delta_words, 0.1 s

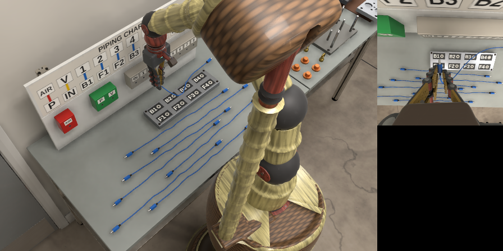R -87 1074 931, 0 100 0, 67 0 74, 12. Base. Camera 1287, 2 83 56, 100 -2 0

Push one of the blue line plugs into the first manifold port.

R left 12 down 17 away 15 cw 3 close 12
